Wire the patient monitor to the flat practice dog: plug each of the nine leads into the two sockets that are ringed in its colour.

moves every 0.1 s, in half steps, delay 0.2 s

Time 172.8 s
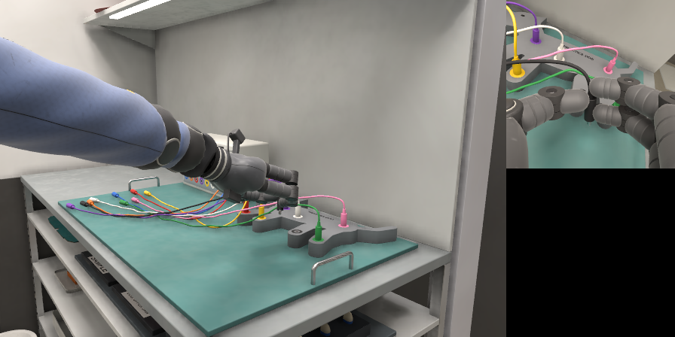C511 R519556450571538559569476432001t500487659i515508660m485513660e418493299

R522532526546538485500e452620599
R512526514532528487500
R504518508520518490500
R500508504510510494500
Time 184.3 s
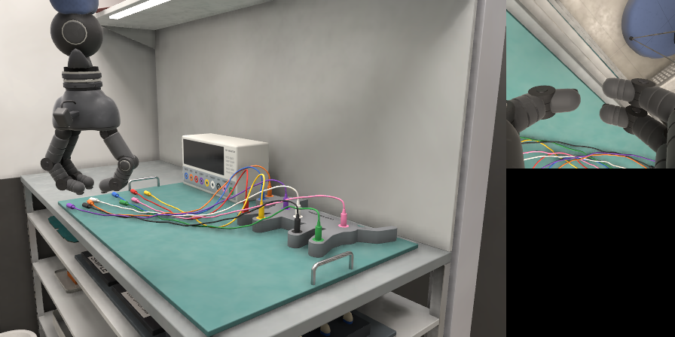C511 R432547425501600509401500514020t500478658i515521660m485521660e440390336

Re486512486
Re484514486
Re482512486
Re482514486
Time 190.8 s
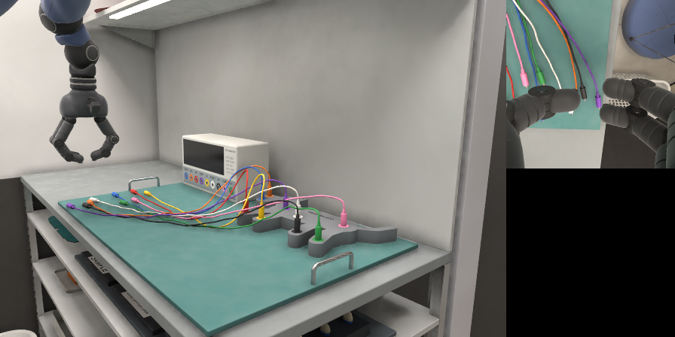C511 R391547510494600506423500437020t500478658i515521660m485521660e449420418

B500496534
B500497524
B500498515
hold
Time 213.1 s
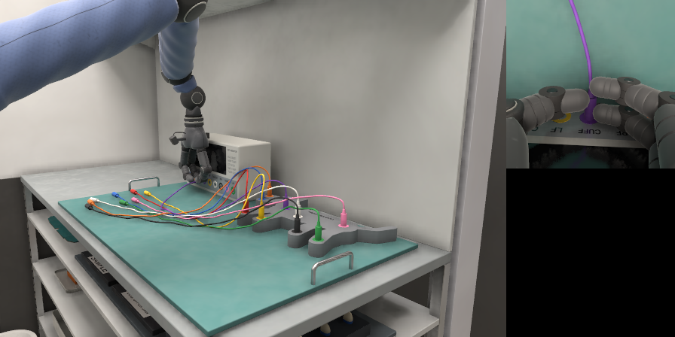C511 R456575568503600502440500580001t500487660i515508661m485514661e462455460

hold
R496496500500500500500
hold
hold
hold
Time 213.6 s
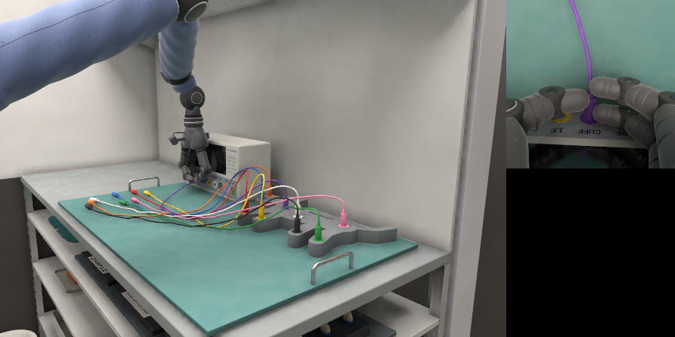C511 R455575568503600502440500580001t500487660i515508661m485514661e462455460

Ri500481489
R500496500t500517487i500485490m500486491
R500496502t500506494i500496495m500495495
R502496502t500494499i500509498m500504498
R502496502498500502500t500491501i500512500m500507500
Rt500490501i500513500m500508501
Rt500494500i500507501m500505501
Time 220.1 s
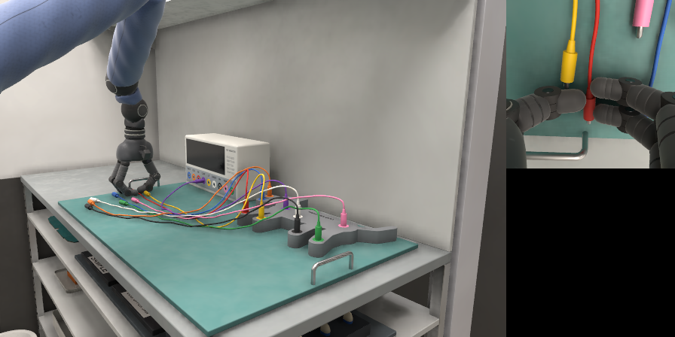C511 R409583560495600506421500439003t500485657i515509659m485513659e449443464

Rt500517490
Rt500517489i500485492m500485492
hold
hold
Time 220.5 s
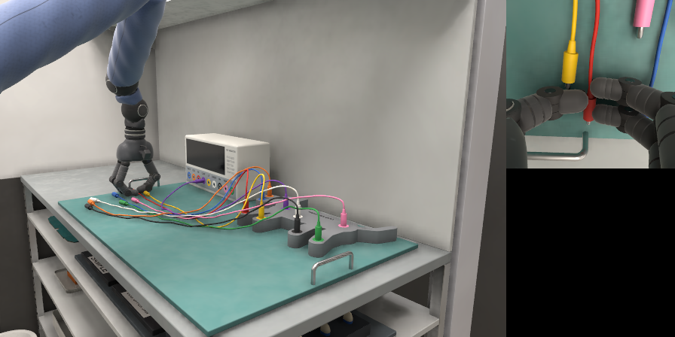C511 R409583560495600506421500439002t500486657i515509659m485513659e449443464

R496492498
R498484500500502498500
R502470500500510498500
R508456502498518496500e490480492
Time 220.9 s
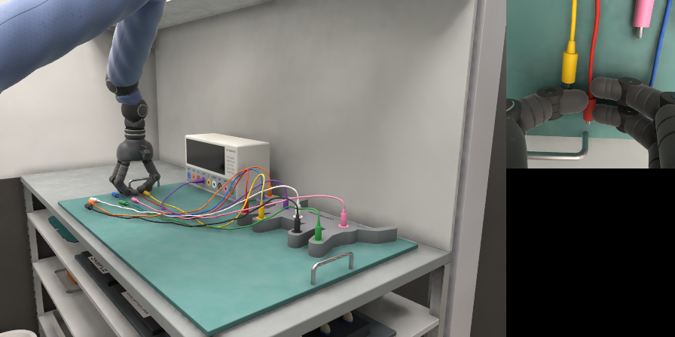C511 R409582560495600506421500439002t500486658i515509660m485512659e449442464

R522450504498534494500e488478492
R532452505498548490500e488482496
R546466507496560488500e492496504
R558478509496566488500e490506514
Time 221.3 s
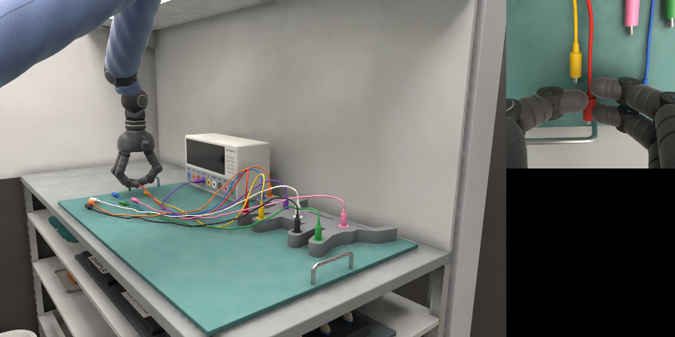C511 R413574561499600506411502455002t500486658i515509660m485512659e447437461

R566492509496570486500e492514522
R566500509496570486500e494520528
R562504511496568486500e491526536
R558508515496570486500e487532542
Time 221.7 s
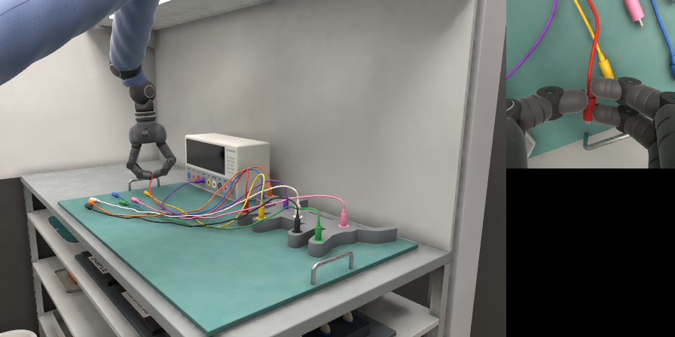C511 R426570562509600501400509501002t500486658i515509660m485512659e446439464

R548510519496568486500e483536550
R538512521496568486500e479540556
R528512520496562486500
R522510518498552488500
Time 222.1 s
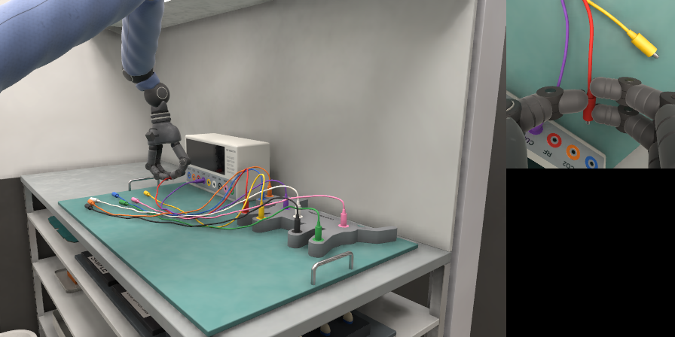C511 R438572565515598492415518549002t500486658i515509660m485512659e443446473

R514506514498536490500
R506502508498524494500
R500500504
hold
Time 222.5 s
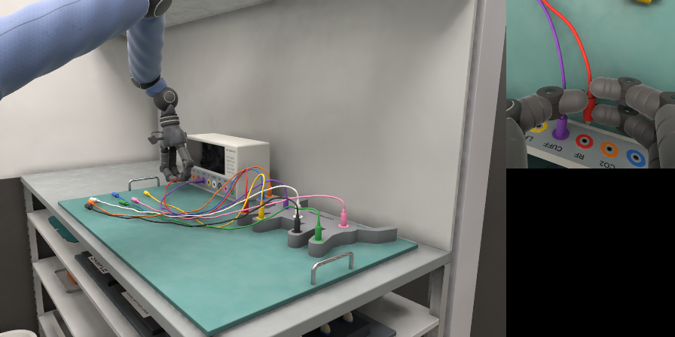C511 R443575569518597484438524574002t500486658i515509660m485512659e440451480

hold
R498496498500500498500
hold
R498498502
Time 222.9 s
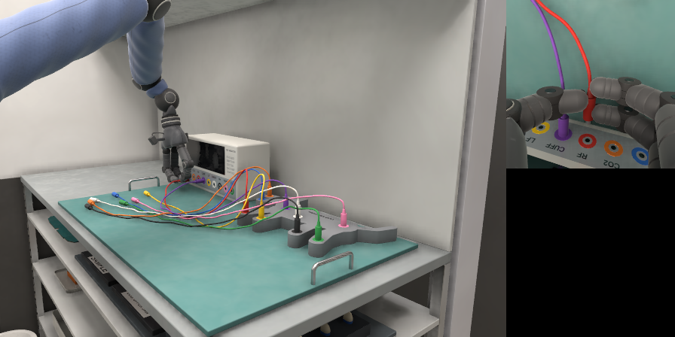C511 R443575569518597483440525576002t500486658i515509660m485512659e439452481

R504498508502502500500
R510500512502504498500
R516500516
R518498518502502498500
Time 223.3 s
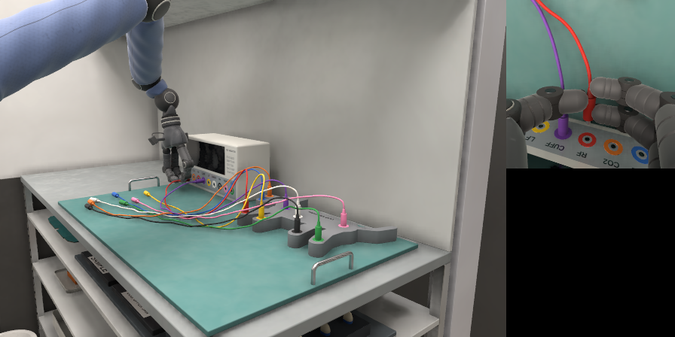C511 R444575570518597483441524577002t500486658i515509660m485512659e439452481

R516496514
R512498510e490508512
R510498510
R508496510
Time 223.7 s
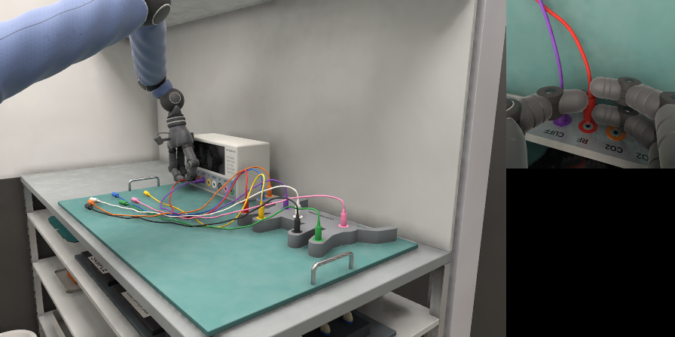C511 R448575573519597484442524578002t500486658i515509660m485512659e438454483

R510494510t500519488i500484491m500484491
R510494510
R510494510
hold
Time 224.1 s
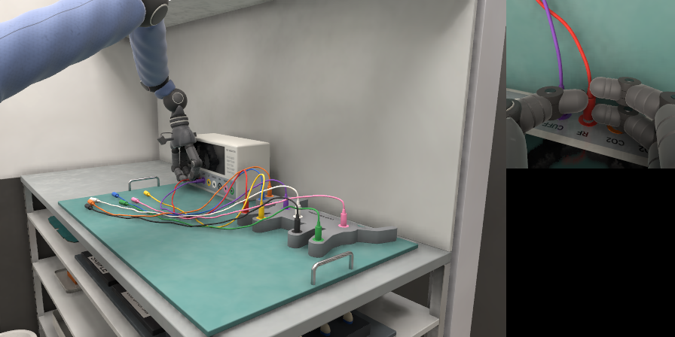C511 R450575575519597484442524578002t500486658i515509660m485513660e437454484

R500496502
R498496498
hold
R496496498
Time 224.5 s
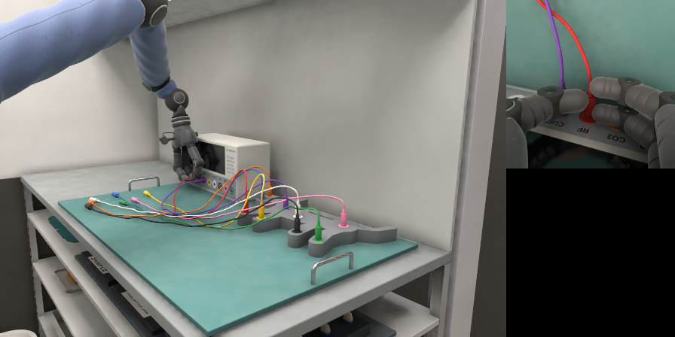C511 R451575576519597484442524578002t500486658i515509660m485513660e437454484

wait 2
Rt500517489i500486491m500485491
Rt500507494i500496495m500494495
Rt500496499i500508499m500504499
Rt500492500i500512500m500508500
Rt500491502i500512501m500508500
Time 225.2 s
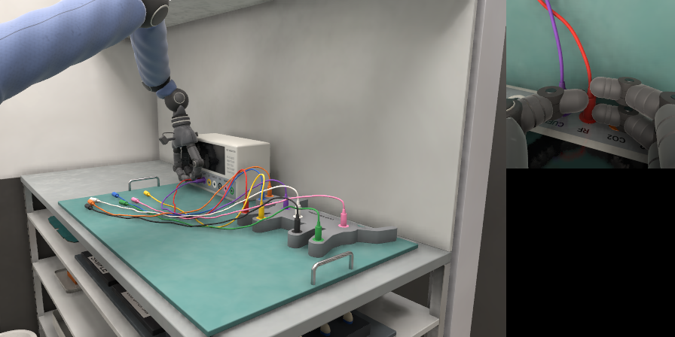C511 R451575575519597484442524578003t500486658i515510660m485513660e437454484

R498498500t500494501i500507501
Rt500498500i500502500m500502500
hold
R496498498
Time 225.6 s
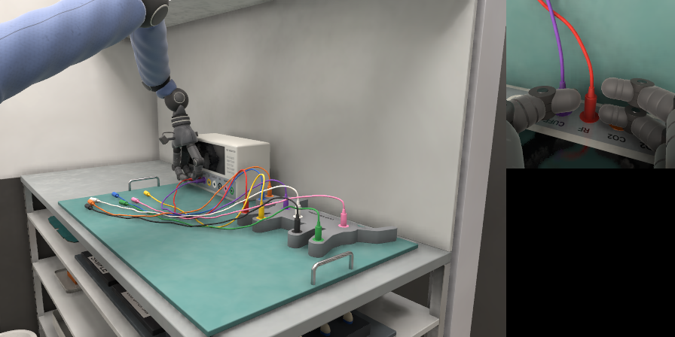C511 R451575575519597484442524578021t500478658i515521660m485521660e437454484

R496500498
R496498498
R494492500
R490482498500496500500
R484472492500488502500
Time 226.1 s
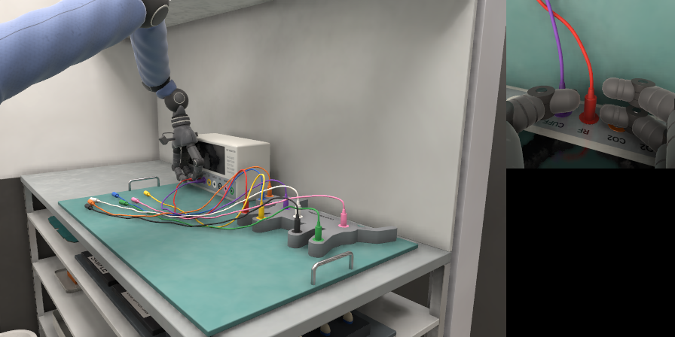C511 R451575575519597484442524578021t500478658i515521660m485521660e437454484

R474466482500476504500
R464464473502462506500
R453470465502450510500e521454448
R447480457502440512500e527456440
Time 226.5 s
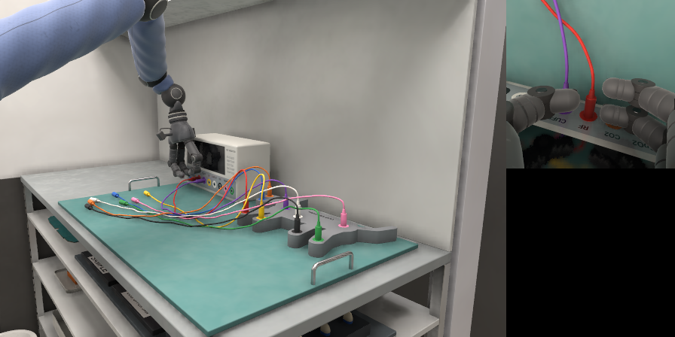C511 R447570573519597487433523570021t500478658i515521660m485521660e439447478

R443490455502434512500e531466441
R439500457504432514500e535478443
R437506459504432514500e533484449
R439510461502434514500e531490455
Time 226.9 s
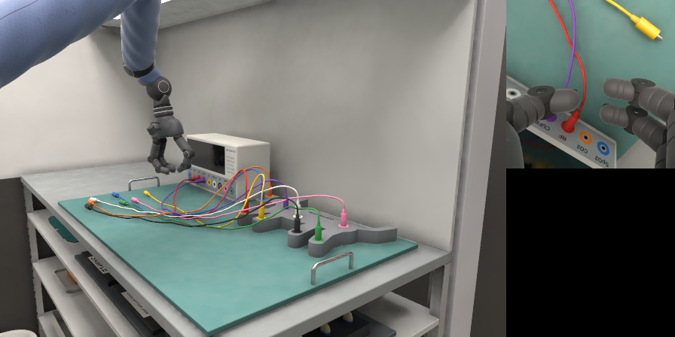C511 R436567565516599497407516534021t500478658i515521660m485521660e444438465

R445512465502434514500e529498464
R454518473502434514500e531504467
R466524479504436514500e532512475
R482528488502444512500e534524485
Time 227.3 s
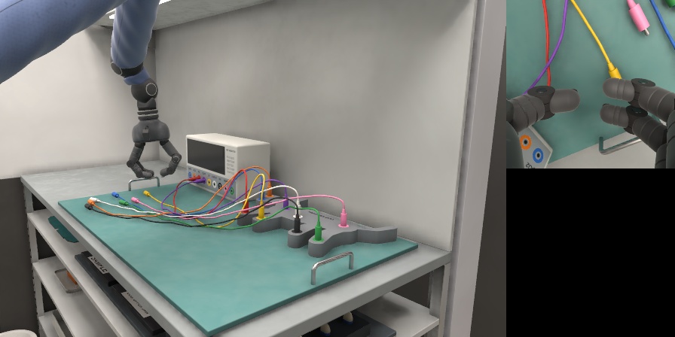C511 R424570557507600505401507485021t500478658i515521660m485521660e450436457

R492524494502458510500e540538491
R496518498502472506500e538540495
R498508500502484504500e526530498
Re512516502
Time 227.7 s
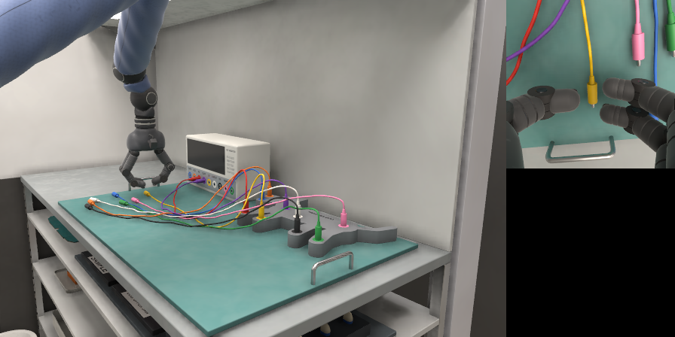C511 R420575555497600507413501450021t500478658i515521660m485521660e456441454

R498496500500498500500
hold
hold
R496510500
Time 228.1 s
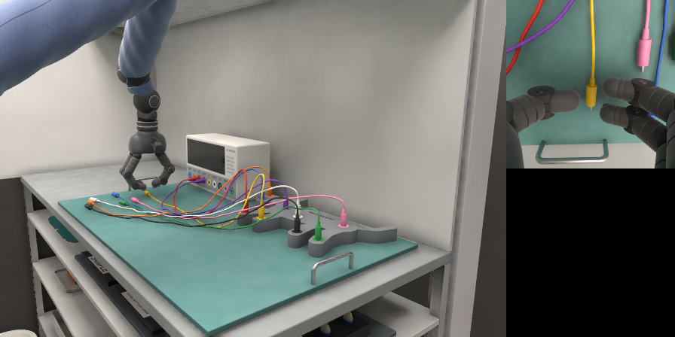C511 R420576555496600507416500446021t500478658i515521660m485521660e458442454

R496522498
R496526498498500500500
R498522498
R498516500
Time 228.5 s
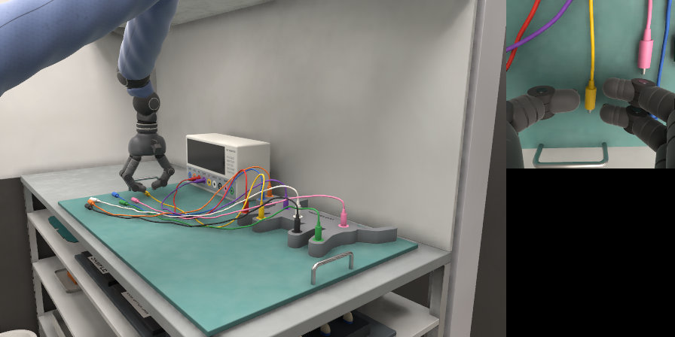C511 R420579555496600507416500446021t500478658i515521660m485521660e458445455

R498510500
R496506500
hold
Ri500500501
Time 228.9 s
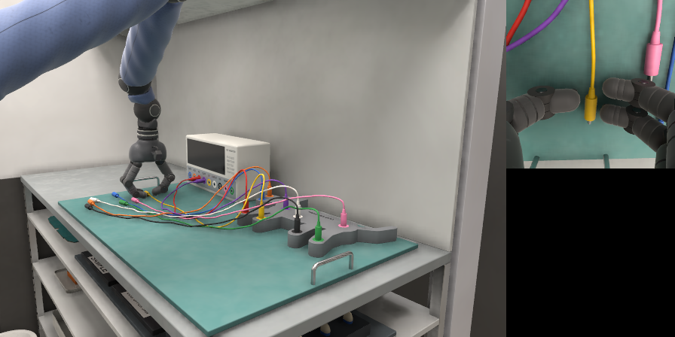C511 R420583555496600506416500446021t500478658i515521659m485521660e459447457

R498500500
Rt500505500i500497501m500496500
Ri500496501m500495500
Rm500495500
Rt500503500i500496501m500495500
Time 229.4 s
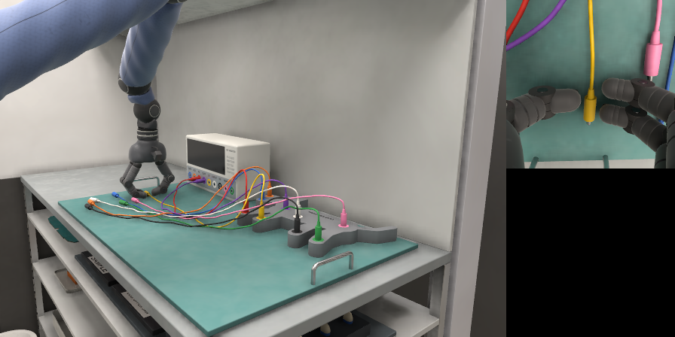C511 R420583555496600506416500446015t500481658i515519659m485518660e459447457

Rt500503501i500496501m500495500
Ri500496501m500495500
Rt500498500i500496501m500500499
Ri500495501m500501500
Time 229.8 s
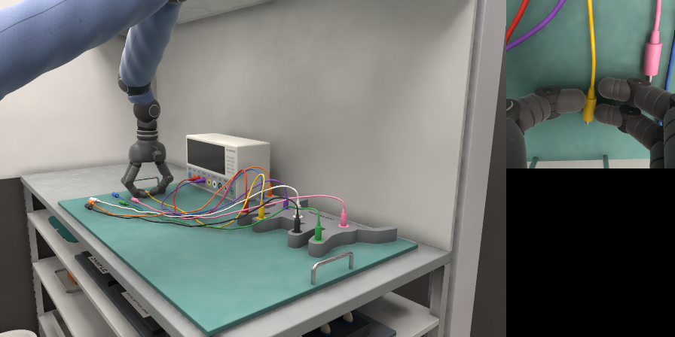C511 R420583555496600506416500446008t500484659i515516660m485514661e459447457

hold
Ri500495500
Ri500495500
Ri500495500
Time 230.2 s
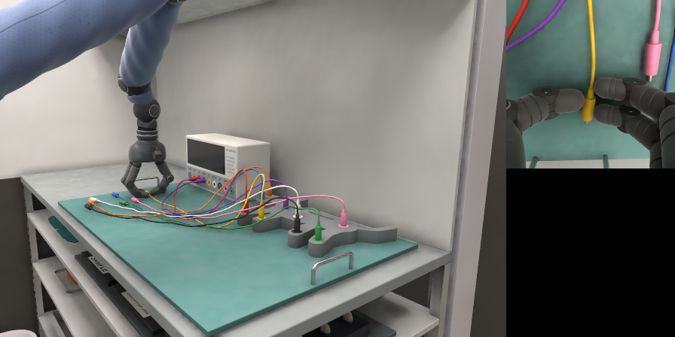C511 R420583555496600506416500446009t500482659i515512660m485514660e459447457

hold
Ri500496501
Rt500501500i500500501m500499500
Rt500508496i500495497m500494497
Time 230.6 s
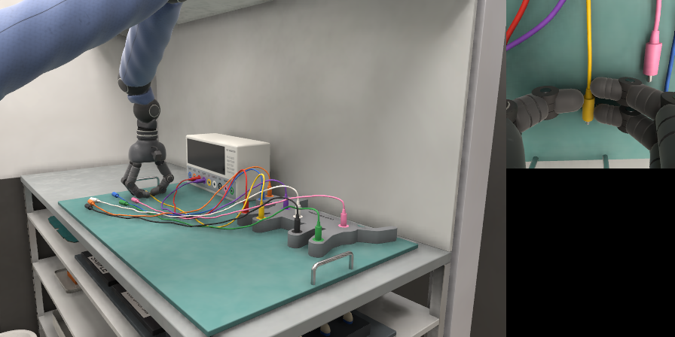C511 R420583555496600506416500446008t500481659i515509660m485514660e459447457

Rt500515492i500490494m500488494
Rt500520488i500485491m500484491
Rt500517490i500486492m500486492
Rt500514492i500487493m500488493
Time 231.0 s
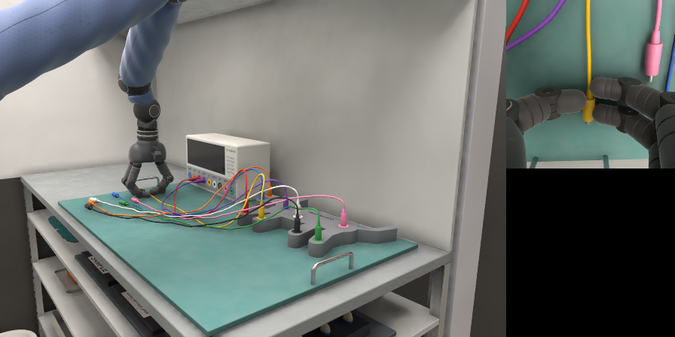C511 R420583555496600506416500446003t500485657i515508659m485512660e459447457

Rt500512494i500489495m500489495
Rt500510495i500491496m500491496
Rt500508496i500492497m500493497
Rt500505498i500494498m500494498
R498494500t500503499i500496499m500496499
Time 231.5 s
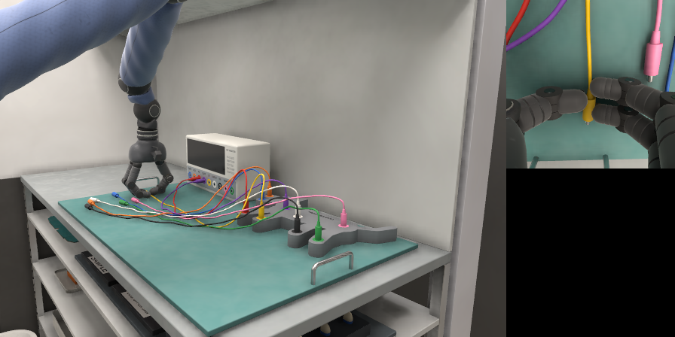C511 R420583555496600506416500446003t500485658i515508660m485512660e459447457

R498486500500502500500
R504472500500510500500m500497498
R510456498500518502500
R520448498502532506500e517494468
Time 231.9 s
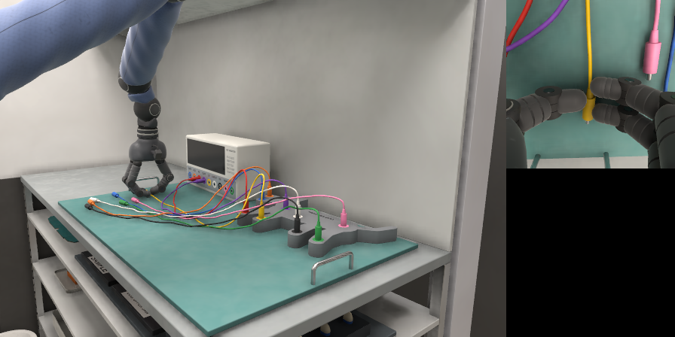C511 R421580555496600506414500448004t500484659i515509661m485513661e459446455

R532452499502546508500m500496498e527502462
R548464499500558510500e537518461
R558480499500566512500e545530461
R566494499500568512500
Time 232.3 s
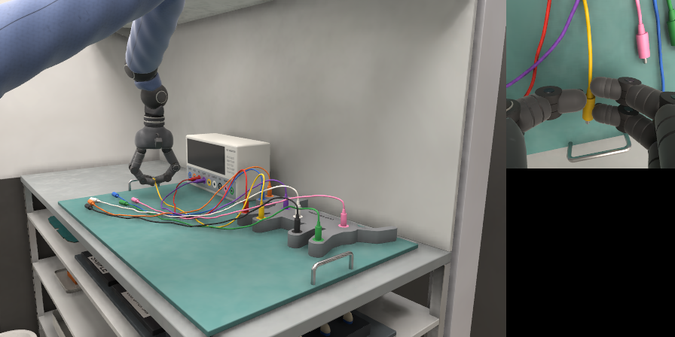C511 R428571555493599509403495478004t500484659i515509661m485513661e464445447

R568498499500568510500
R562504501500568510500
R558506505500568510500e540544471
R548508511502568510500e532542479
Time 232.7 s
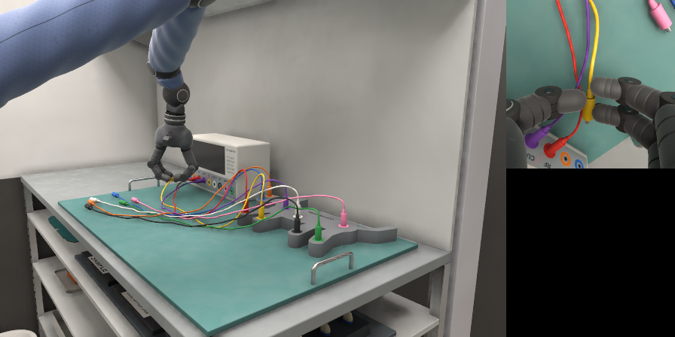C511 R442571555489598514405486527004t500484659i515509661m485513661e474453439

R538510515502568510500e528542486
R528512516502562510500e524540492
R522510514500552508500
R514506510500536506500
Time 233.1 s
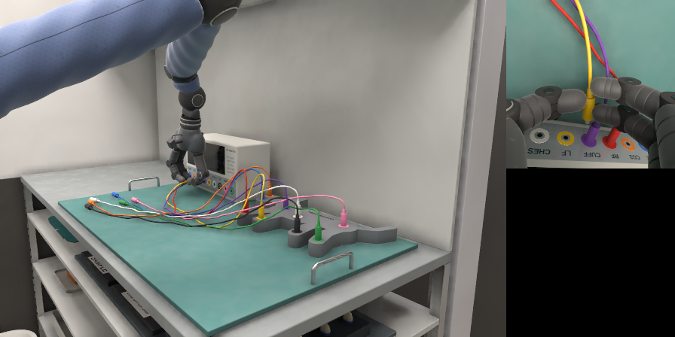C511 R452574557490597520430479568004t500484659i515509661m485513661e480461435

R508502506502522504500
R502500502502512500500
hold
hold
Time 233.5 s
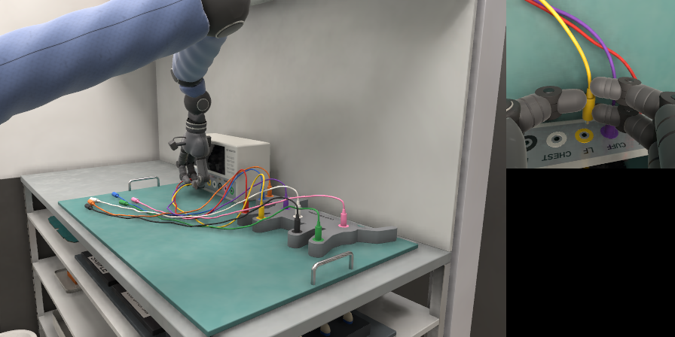C511 R454575559490597523445476580004t500484659i515509661m485513661e482465434

hold
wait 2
R500496498
hold
hold
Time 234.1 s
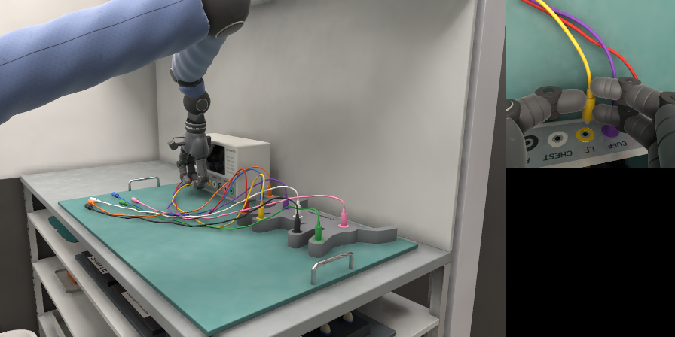C511 R455575559491597523445476580004t500484659i515509661m485513661e482465434

hold
R492492496
R486488492500498500500
R472482488500490498500
R456482487500478498500
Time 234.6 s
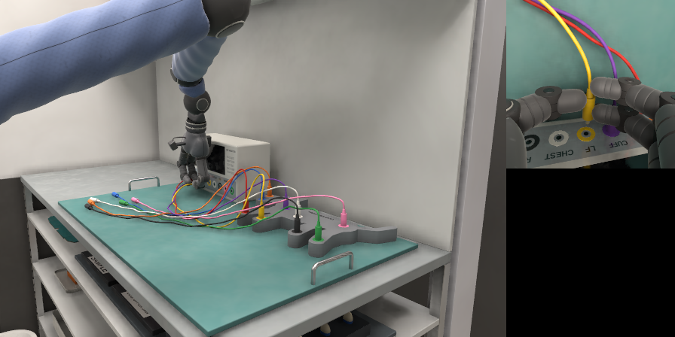C511 R454574559491597523445476580004t500484659i515509661m485513661e482464434

R440484489498462494500e482476514
R430488491498448492500e474470524
R420490493500436490500e470468530
R418494493500430490500e469470535
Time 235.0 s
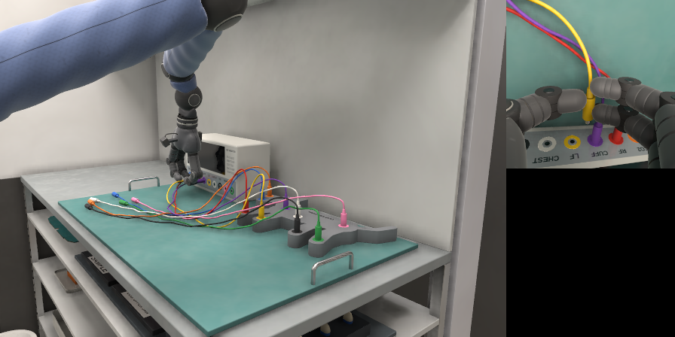C511 R444571556490597520429478567004t500484659i515509661m485513661e478459436

R422500495500428488500e465472541
R432502497500430488500e463474541
R446510497498430490500e465478539
R464518499498430490500e467482537
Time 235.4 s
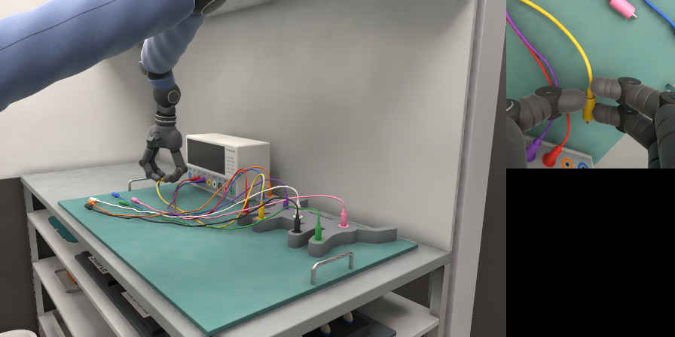C511 R428571555489598515404486524004t500484659i515509661m485512661e470452444

R480526500500430490500e469486537
R492532500500430490500e473490534
R496532498500436490500t500505498i500495498m500496498e476494530
R498528498500446492500e478496526
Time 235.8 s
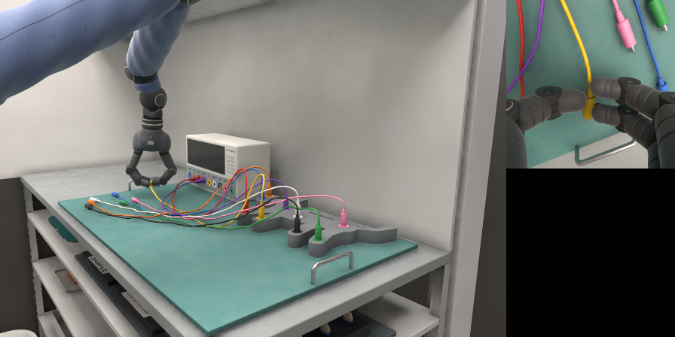C511 R422576555491599509404494473004t500484659i515509661m485512660e463447451

R496518500500460494500t500506497i500494497m500495497
R498510500502476496500
R496504498502488496500t500507496i500493496m500494497
R498500498
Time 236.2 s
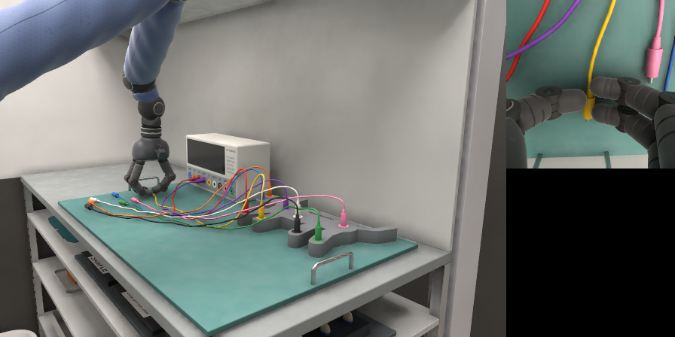C511 R422582555494600506420498441003t500484659i515508661m485512660e459446455

hold
Rt500509495i500492495m500493496
hold
Rt500505497i500497497m500496498
R496500500t500499498i500506498m500503499
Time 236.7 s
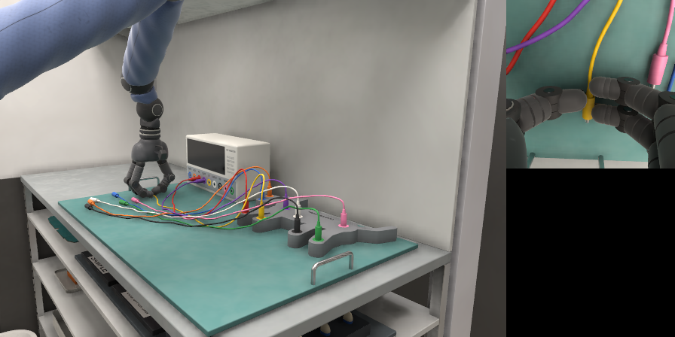C511 R422582554495600506422500438003t500484659i515508661m485512660e459446455

Rt500494500i500512499m500508500
Rt500493501i500512500m500509500
R496496502t500493501
R494494506t500497500m500503500
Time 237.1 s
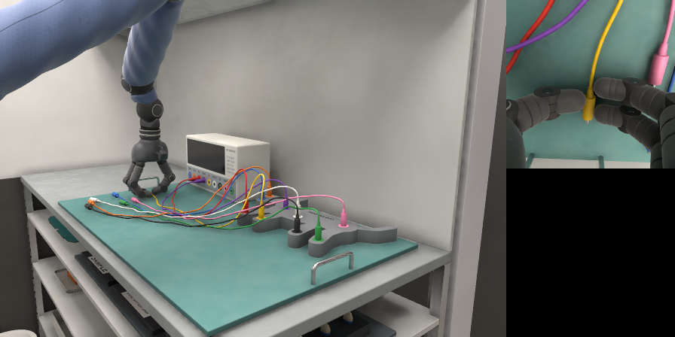C511 R422582554495600506421500438015t500480658i515517660m485518660e459446455

R488488512i500501500
R484484516t500501500
R486476514
R490468510
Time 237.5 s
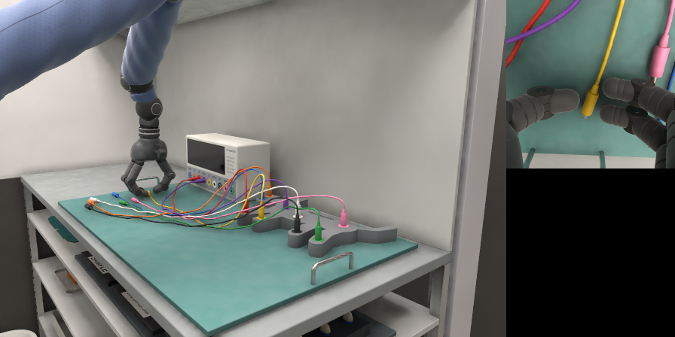C511 R420581557495600506421500438021t500477658i515521660m485521660e457446457

R498466500
R504472490
R510484482
R512496482500502500500e508498486
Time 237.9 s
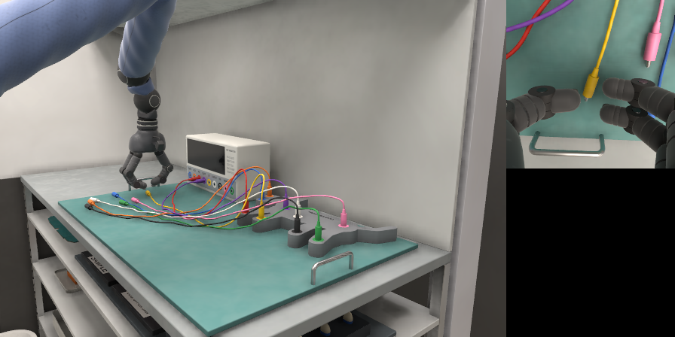C511 R420575557495600506421500438020t500478658i515521660m485521660e456443455

R508506488
R500510496
R496508500
hold
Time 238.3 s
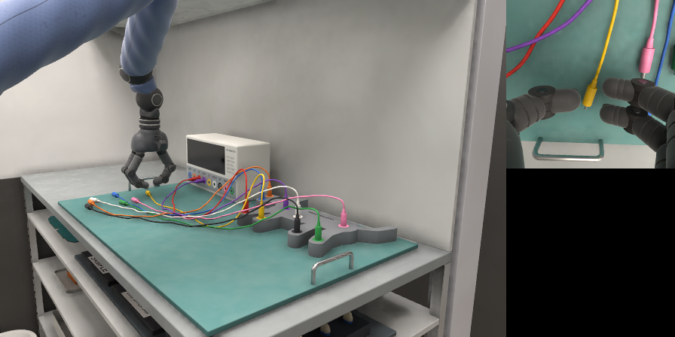C511 R422576555495600506421500439020t500478658i515521660m485521660e458442453

hold
hold
R496498500500514500500
R494502500500528500500
R492510500500532500500
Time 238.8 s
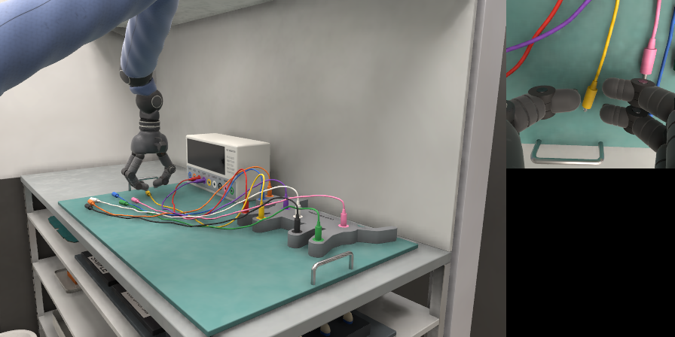C511 R422576555495600506420500439020t500478658i515521660m485521660e458443453

R494516500498526498500
R496520500500516498500
R496520500
R498516500
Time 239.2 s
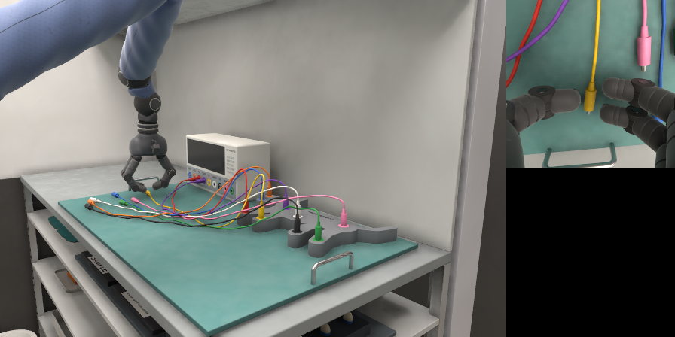C511 R421579555497600507410500457020t500478658i515521660m485521660e460447455

R498512500e500508510
hold
hold
hold
